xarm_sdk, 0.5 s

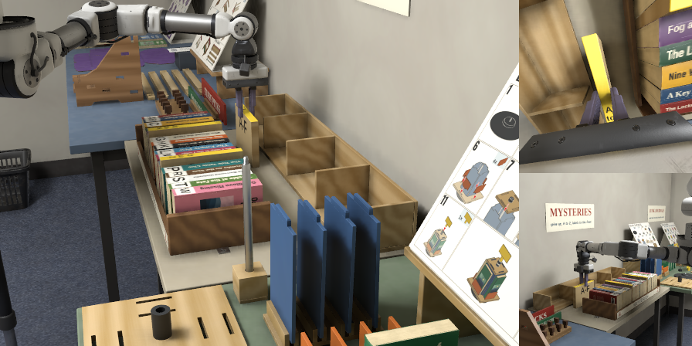R 796 172 114, 0 0 -100, -100 3 0, 19. Base. Camera 355 -1510 630, 25 89 -37, 96 -28 -2
arm.set_servo_cartesian([795.7, 171.8, 113.9, 179.8, 0.0, -91.5])
arm.set_gripper_position(151)
base.move(0.0, 0.0, 0.0)

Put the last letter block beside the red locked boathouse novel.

arm.set_servo_cartesian([795.1, 172.1, 188.8, 179.9, 0.1, -91.5])
arm.set_gripper_position(76)
base.move(-0.1, 0.2, 0.0)
